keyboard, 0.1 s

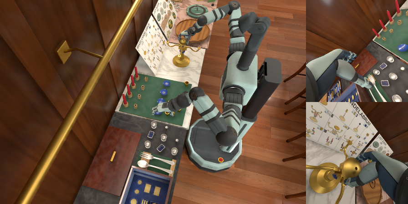R 218 1124 1331, 1 100 1, -67 0 74, 64, tips 13 2 105, 20 79 105, 5 79 105, -9 36 46. L 35 989 592, 0 100 0, 96 0 -27, 81, tips 13 10 103, 18 -89 104, 3 -89 105, -11 -90 102. Base. Camera 1344, -2 83 56, 100 2 0

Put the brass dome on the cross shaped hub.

R> f4 x15
